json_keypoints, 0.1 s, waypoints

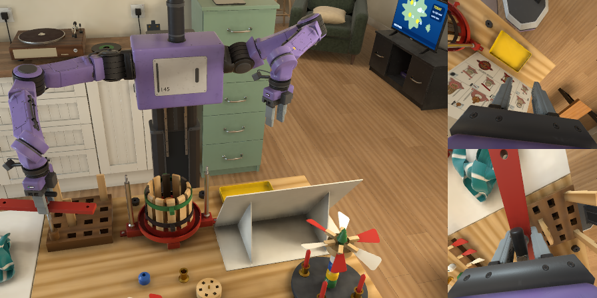R 529 -472 173, 0 0 -100, -96 28 0, 36. L 430 269 332, 0 0 -100, -44 90 0, 42. Base. Camera 1557 -208 1019, -80 22 -56, 24 97 3
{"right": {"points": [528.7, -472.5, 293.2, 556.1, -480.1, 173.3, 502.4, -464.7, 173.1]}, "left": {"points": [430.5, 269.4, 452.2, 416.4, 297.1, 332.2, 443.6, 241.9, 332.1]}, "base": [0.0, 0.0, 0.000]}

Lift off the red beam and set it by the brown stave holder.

{"right": {"points": [528.4, -472.8, 262.1, 538.0, -474.9, 142.1, 518.7, -469.6, 142.1]}, "left": {"points": [429.7, 269.5, 451.3, 415.4, 297.1, 331.4, 443.1, 242.1, 331.3]}}
